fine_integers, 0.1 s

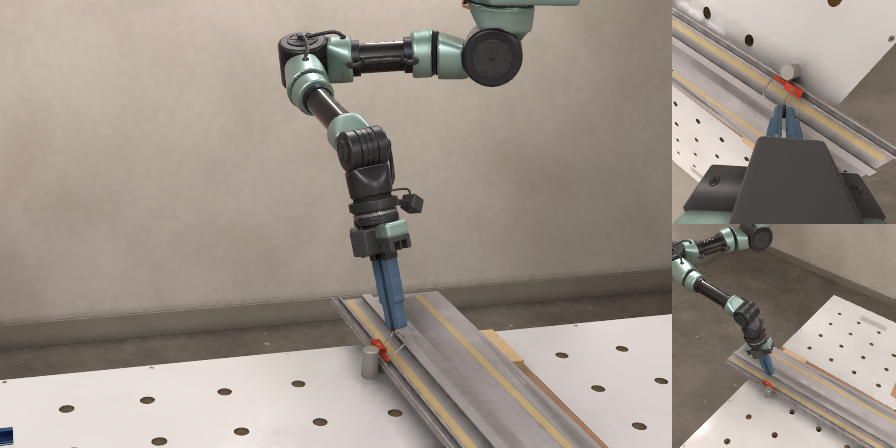R 303 269 68, -15 33 -93, 37 -86 -36, 5. Camera 816 1504 690, -30 -89 -34, -95 30 5
30254,26887,6753,-27221,-5620,1093,522

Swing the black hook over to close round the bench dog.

31426,26869,7311,-26632,-3592,847,508
